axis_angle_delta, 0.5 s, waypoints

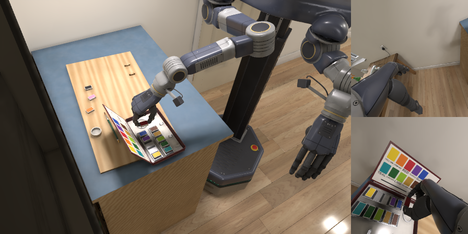R 583 -222 94, 0 0 -100, 81 -59 0, 14, tips 15 28 124, 15 68 125, 6 45 62, -10 42 56, -22 42 51. L 537 282 247, 0 0 -100, -100 0 0, 96, tips 15 12 123, 21 -106 124, 4 -106 125, -13 -107 122, -28 -104 102. Base. Camera 1093 145 877, -58 -28 -76, -51 86 8

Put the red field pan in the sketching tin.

right position: 2.8 4.1 -3.9; rotation: -0.02 -0.02 1.00 8.2; gripper: 0.0; thumb: 0.1 1.2 -0.4; index: 0.1 -1.3 -0.4; middle: 0.0 0.0 0.0; ring: 0.0 -0.1 0.1; little: 0.0 0.0 0.0
left position: 0.0 0.0 0.0
